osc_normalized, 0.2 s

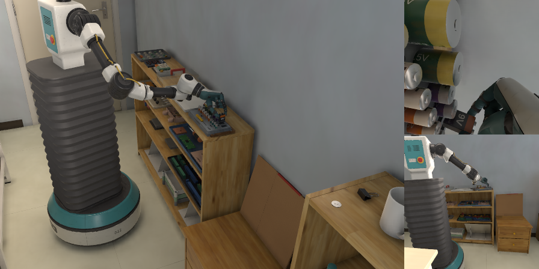R 380 -710 944, -18 -80 -58, 95 -29 11, 11, tips 16 28 124, 15 64 125, 7 45 63, -10 43 56, -22 42 51. Base. Camera -703 -1806 1723, 57 65 -50, 76 -65 3

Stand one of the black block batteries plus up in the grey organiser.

[-0.003, -0.005, -0.027, 0.000, 0.000, 0.000, 1.00, 0.000, 0.000, 0.000, 0.000, 0.000, 0.000, 0.000, 0.000, 0.000, 0.000, 0.000, 0.000, 0.000, 0.000, 0.000, 0.000, 0.000, 0.000]
